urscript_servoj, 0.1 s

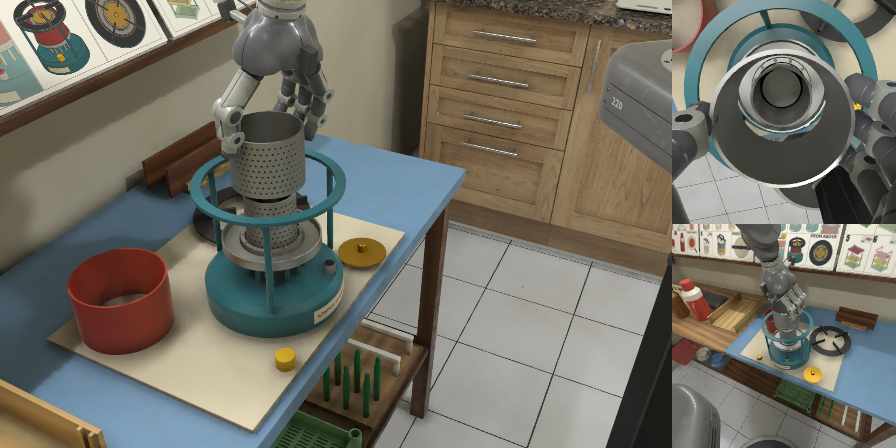R joints 7 35 -31 115 22 28 82, 503 -311 303, 12 -19 -97, -83 -56 0, 101, tips 0 -64 175, 30 52 178, 0 60 178, -30 54 178. Torso joints 964. Base. Camera 607 543 716, -19 -81 -56, -97 23 0
servoj([0.1186, 0.6158, -0.5324, 2.0120, 0.3859, 0.4862, 1.4388])
rq_move(86)
set_thumb([0.000, -0.064, 0.175])
set_index([0.030, 0.052, 0.178])
set_middle([0.000, 0.060, 0.178])
set_ring([-0.030, 0.054, 0.178])
set_torso([0.964])
set_base([0.000, 0.000, 0.0000])

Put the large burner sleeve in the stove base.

servoj([0.1377, 0.6415, -0.5085, 2.0089, 0.4119, 0.4574, 1.4331])
rq_move(110)
set_thumb([0.000, -0.049, 0.176])
set_index([0.030, 0.043, 0.178])
set_middle([0.000, 0.053, 0.179])
set_ring([-0.030, 0.045, 0.178])
set_base([0.000, 0.000, 0.0002])
